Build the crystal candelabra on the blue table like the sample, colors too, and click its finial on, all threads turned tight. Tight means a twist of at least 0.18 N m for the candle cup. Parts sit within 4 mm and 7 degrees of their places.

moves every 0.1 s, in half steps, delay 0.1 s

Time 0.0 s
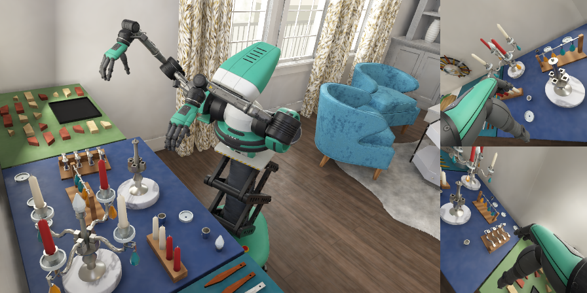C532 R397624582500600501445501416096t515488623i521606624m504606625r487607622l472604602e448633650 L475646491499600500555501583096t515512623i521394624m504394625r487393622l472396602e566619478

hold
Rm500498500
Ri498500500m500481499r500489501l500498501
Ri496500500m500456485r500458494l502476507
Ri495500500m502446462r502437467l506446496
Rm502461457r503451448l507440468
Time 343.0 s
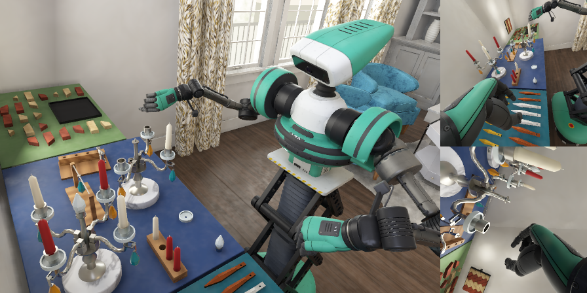C532 R436637534409533526472500404015t515526624i515568626m506544574r490540566l479539559e549654586 L566636369508595530593504463017t515476624i515431626m506457574r490460566l479461560e649628376

B485469529
B484465533
B482461536
B481458539
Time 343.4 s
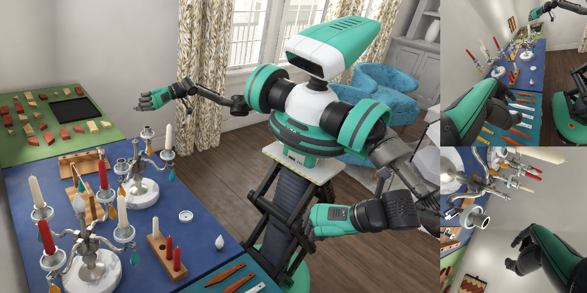C532 R430637534407533519480500402015t515526624i515568626m506544574r490540566l479539559e539654595 L573636381505595531596505471017t515476624i515431626m506457574r490460566l479461560e655628394

B479455542
B478453544
B478451545
B477450546
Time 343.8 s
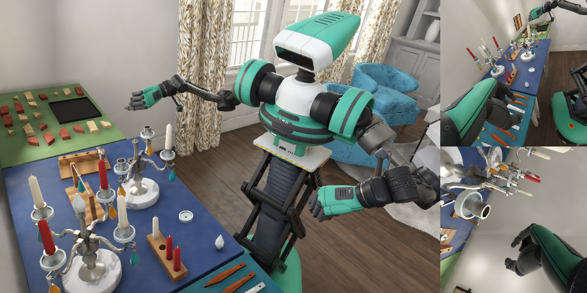C532 R420637534406533508492500400015t515526624i515568626m506544574r490540566l479539559e522654606 L581636398501595531598504482017t515476624i515431626m506457574r490460566l479461560e660628419

B477449547
B477449548
B477449547
B477449547
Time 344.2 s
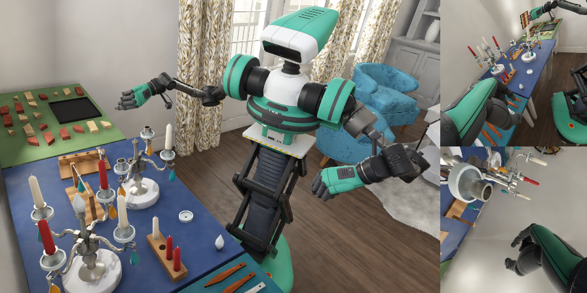C532 R410637532406533495505500400015t515526624i515568626m506544574r490540566l479539559e502654617 L587635418497595531600504495017t515476624i515431626m506457574r490460566l479461560e663628449

B477450546
B478452545
B479454542
B480457540
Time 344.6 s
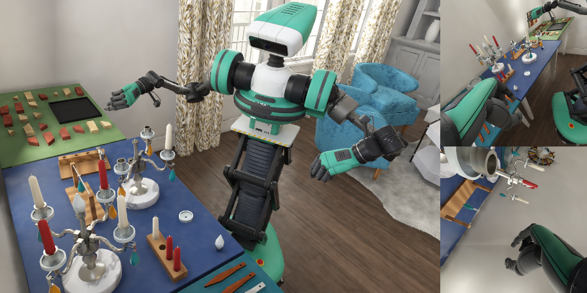C532 R401637529407533483518500402015t515526624i515568626m506544574r490540566l479539559e481654624 L591635439493595530600504508017t515476624i515431626m506457574r490460566l479461560e662628479

B482460538
B483463535
B484466531
B485470527
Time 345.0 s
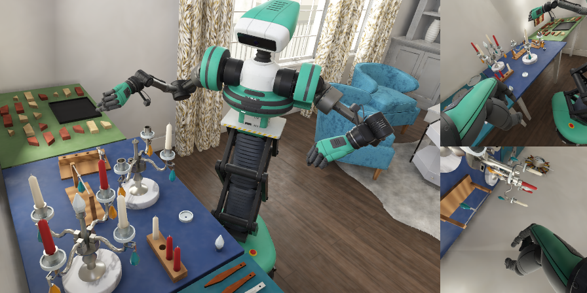C532 R394637525409533474528500404015t515526624i515568626m506544574r490540566l479539559e463654629 L592635455490595530598504518017t515476624i515431626m506457574r490460566l479461560e659628504

B488475524
B490479520
B492484515
B494489510
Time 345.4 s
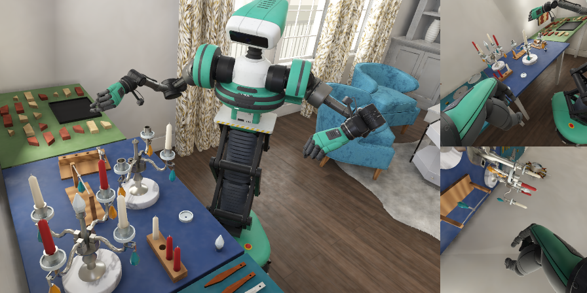C532 R389637523411533468534500406015t515526624i515568626m506544574r490540566l479539559e451654630 L591635465488595529597504524017t515476624i515431626m506457574r490460566l479461560e655628519

B497494506
hold
hold
hold
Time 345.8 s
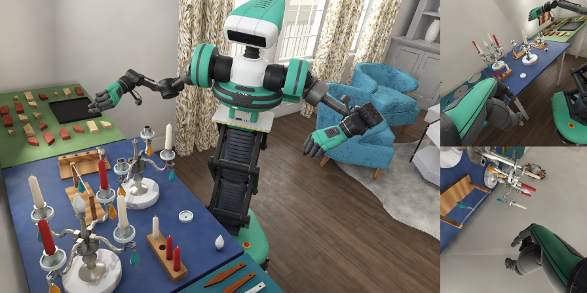C532 R388637522412533467535500406015t515526624i515568626m506544574r490540566l479539559e447654631 L591635468488595529596504526017t515476624i515431626m506457574r490460566l479461560e653628524

hold
hold
hold
L478498509489500502500
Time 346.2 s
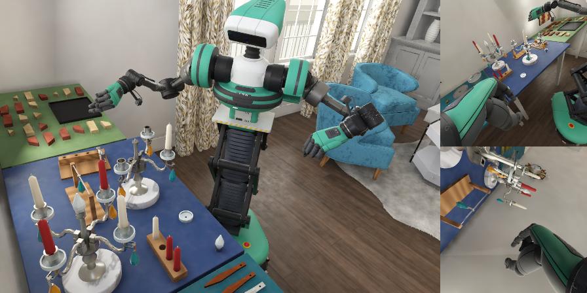C532 R389637522412533467535500406015t515526624i515568626m506544574r490540566l479539559e447654631 L591635467488595529597504526017t515476624i515431626m506457574r490460566l479461560e654628524

L454500518476500507500
L422500528463500510500
L403498536454500511500
L388498541449500514500
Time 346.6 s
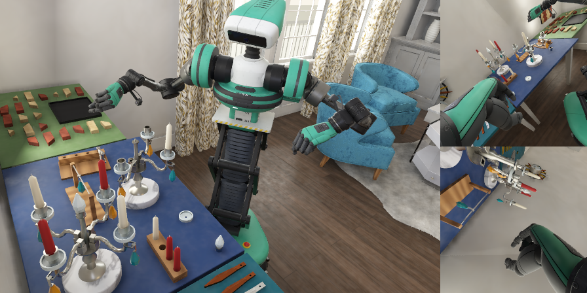C532 R389637521412533467535500406015t515526624i515568626m506544574r490540566l479539559e447654631 L580636470484598511596513524017t515476624i515431626m506457574r490460566l479461560e656629527

L386500540448500516500
L401500535454500516500
L424500528462500512500
L456500516478500507500
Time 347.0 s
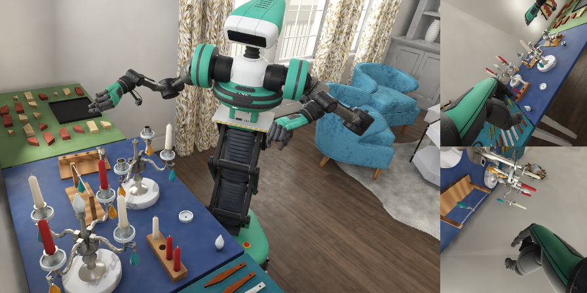C532 R388637522412533467535500406015t515526624i515568626m506544574r490540566l479539559e447654631 L560635476476595479594528518017t515476624i515431626m506457574r490460566l479461560e656632531

hold
L498498499499500502500
hold
hold
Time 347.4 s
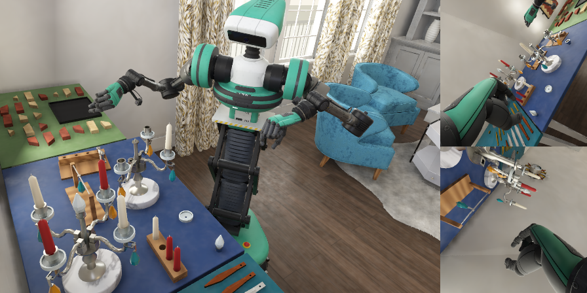C532 R389637522412533467535500406015t515526624i515568626m506544574r490540566l479539559e447654631 L556635477474593473594531516017t515476624i515431626m506457574r490460566l479461560e656634531

B500499497
B498494489
B496486476
B493478462
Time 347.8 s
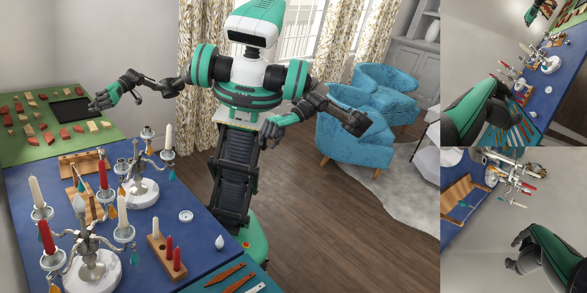C532 R387637525411533469533500406015t515526624i515568626m506544574r490540566l479539559e447654632 L553635477473592473594532514017t515476624i515431626m506457574r490460566l479461560e655634531

B490472450
B487466440
B486461431
B485458424
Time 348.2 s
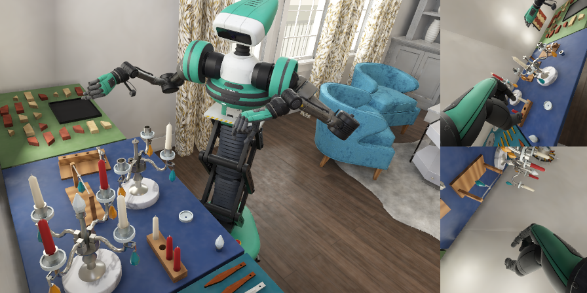C532 R369637555407533482519500402015t515526624i515568626m506544574r490540566l479539559e445654650 L527635485470593477595531500017t515476624i515431626m506457574r490460566l479461560e638634523

B483456419
L499500502 B482454416
B482453416
B483455418
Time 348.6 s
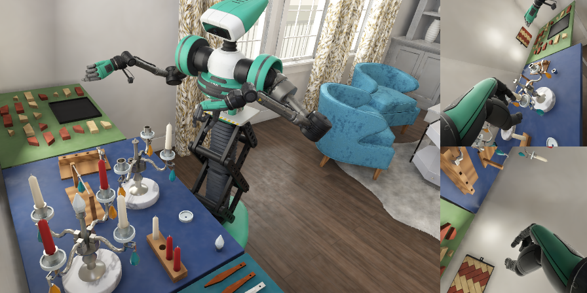C532 R352637607406533503497500400015t515526624i515568626m506544574r490540566l479539559e447654682 L490636503465593485593531479017t515476624i515431626m506457574r490460566l479461560e608634516

B484457423
B486461430
B488466439
B490472449
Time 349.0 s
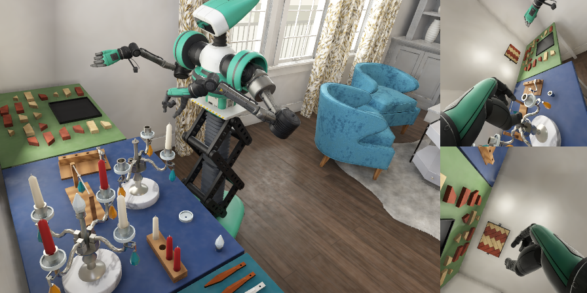C532 R347637658408533522477500403015t515526624i515568626m506544574r490540566l479539559e456654712 L460635527463593492586531460017t515476624i515431626m506457574r490460566l479461560e577634515

B492478460
B495485473
B498493487
hold
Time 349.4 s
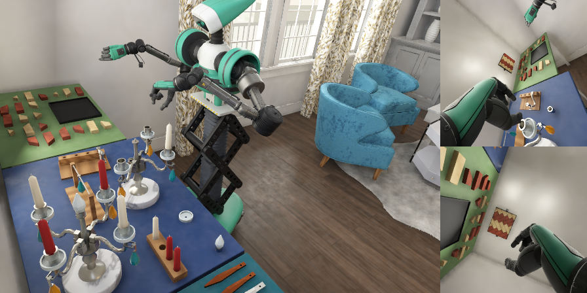C532 R348637683411533531467499406015t515526624i515568626m506544574r490540566l479539559e463654727 L448635541462593496582531452017t515476624i515431626m506457574r490460566l479461560e560634517

hold
hold
hold
hold
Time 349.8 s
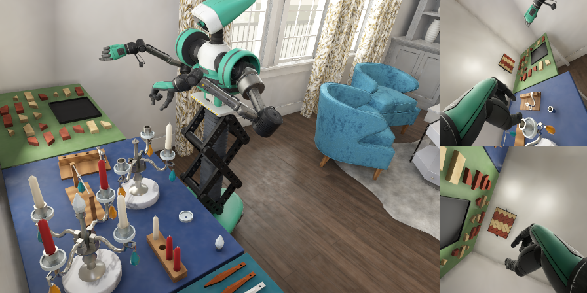C532 R349637681411533532467500406015t515526624i515568626m506544574r490540566l479539559e464654728 L448636540462593496582531452017t515476624i515431626m506457574r490460566l479461560e559634517

hold
hold
hold
L483512500503494492500t500501500i500498500
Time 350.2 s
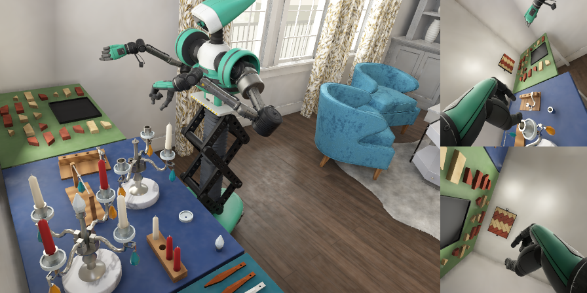C532 R348637682411533532466500406015t515526624i515568626m506544574r490540566l479539559e464654728 L448635541462593496582531452017t515476624i515431626m506457574r490460566l479461560e559634517

L463528504505486485500
L438546508508478477500
L422560511509474474500
L411570513510470472500
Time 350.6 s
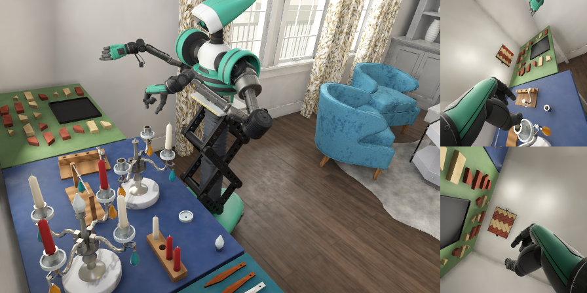C532 R349637682411533532466500406015t515526624i515568626m506544574r490540566l479539559e464654728 L440642541474596497589523462018t515476624i515430626m506457574r490460566l479461560e550637516

L409576512509468474500
L411578513511466476500
L412578514514464479500
L412580516514464484500
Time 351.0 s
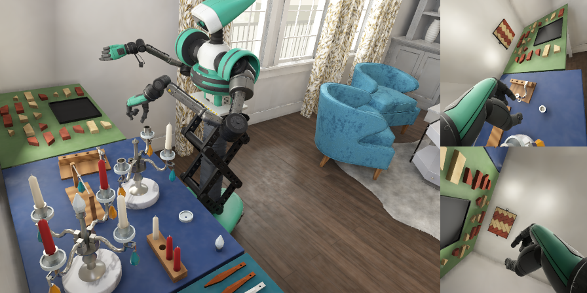C532 R348637682411533532466500406015t515526624i515568626m506544574r490540566l479539559e464654728 L422657544492600501598508484018t515476624i515430626m506457574r490460566l479461560e527644518

L412580514515464488500
L414582514515464493500
L414580514516464497500
L416580517518464502500
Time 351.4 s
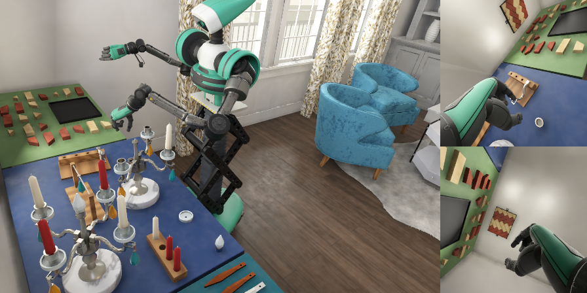C532 R348637682411533532466500406015t515526624i515568626m506544574r490540566l479539559e464654728 L405673547500599512600499508018t515476624i515430626m506457574r490460566l479461560e511650526

L414578516520464505500
L416580515523464508500
L418576516524464511500
L429568515521468512500
